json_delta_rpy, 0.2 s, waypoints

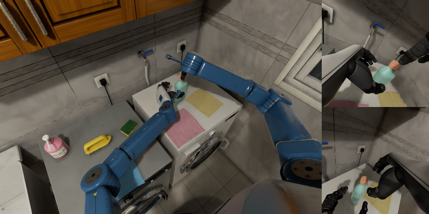R 762 -484 291, 32 -10 -94, 38 -90 22, 74, tips 21 19 177, 34 114 178, 9 115 178, -14 58 90, -31 56 82. L 787 -424 158, 22 -87 -44, -97 -24 -1, 98, tips 21 -7 177, 30 -126 178, 6 -127 178, -18 -128 173, -39 -129 154. Camera 210 100 949, 51 -36 -78, -59 -81 0

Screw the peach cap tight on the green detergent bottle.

{"right": {"position": {"x": -35.2, "y": 10.6, "z": 4.9}, "rotation": {"roll": -1.9, "pitch": -5.6, "yaw": 0.1}, "grip": 0.55, "thumb": {"thumb_x": -0.1, "thumb_y": -0.5, "thumb_z": 0.0}, "index": {"index_x": -0.1, "index_y": 0.7, "index_z": 0.0}, "middle": {"middle_x": -0.2, "middle_y": -0.6, "middle_z": 0.0}, "ring": {"ring_x": 0.0, "ring_y": 0.0, "ring_z": 3.0}, "little": {"little_x": 0.6, "little_y": -0.4, "little_z": 2.1}}, "left": {"position": {"x": -8.3, "y": 28.1, "z": 16.8}, "rotation": {"roll": -0.1, "pitch": 0.1, "yaw": -0.7}, "grip": 0.74, "thumb": {"thumb_x": 0.1, "thumb_y": 0.7, "thumb_z": 0.0}, "index": {"index_x": 0.0, "index_y": -0.5, "index_z": 0.0}, "middle": {"middle_x": 0.2, "middle_y": -1.6, "middle_z": -0.1}, "ring": {"ring_x": 0.1, "ring_y": -0.6, "ring_z": 0.0}, "little": {"little_x": -0.1, "little_y": -1.3, "little_z": -0.4}}}
